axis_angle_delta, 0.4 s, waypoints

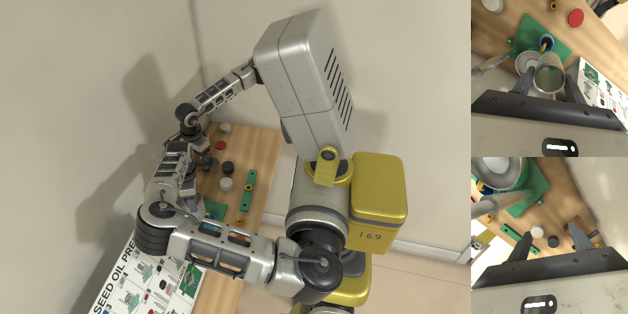R 463 -224 163, 0 0 -100, 89 -46 0, 72. L 411 -38 199, -1 0 -100, -34 94 0, 57. Base. Camera 79 511 1049, 21 -64 -74, -97 -24 -7

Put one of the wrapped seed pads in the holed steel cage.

right position: 0.1 -10.2 -2.3; rotation: 0.04 0.02 1.00 2.9
left position: 4.9 -2.8 -1.6; rotation: -0.05 -0.04 1.00 7.0; gripper: 4.8
base: 0.0 0.0 0.0
